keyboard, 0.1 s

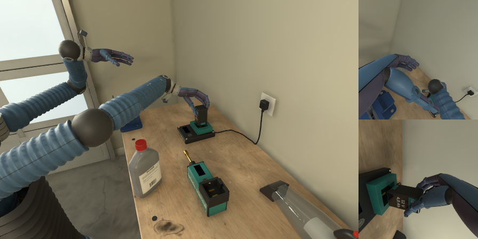R 83 498 877, 51 64 -57, 80 -11 59, 54, tips 15 7 146, 23 76 143, 6 75 142, -11 74 138. L -274 247 943, 90 36 -23, -21 -10 -97, 116, tips 15 27 139, 23 -111 142, 6 -111 142, -11 -111 137. Camera 636, -3 53 85, 100 5 0

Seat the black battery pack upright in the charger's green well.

R> a1 f2 x15
